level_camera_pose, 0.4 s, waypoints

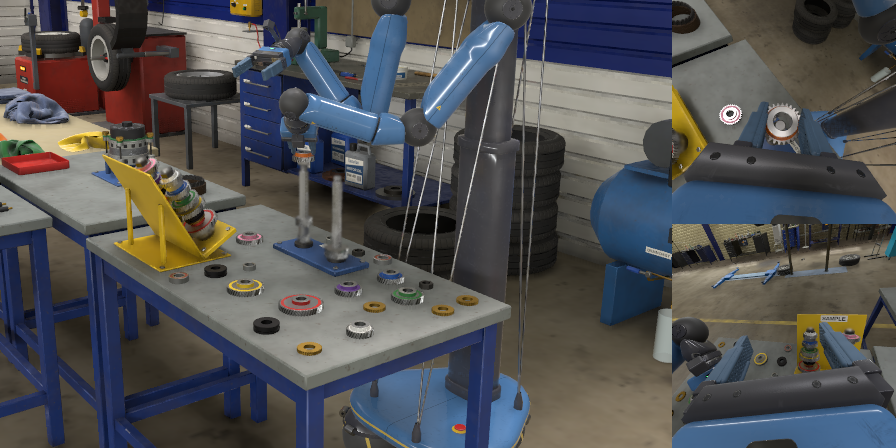R -229 322 2423, -54 31 -78, -82 0 57, 94. L -83 516 2357, 8 67 74, 99 0 -11, 43. Base. Camera 815, 0 30 95, 100 -1 0
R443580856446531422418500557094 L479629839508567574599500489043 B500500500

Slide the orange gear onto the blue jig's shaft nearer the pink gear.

L479656840509567574599500488033
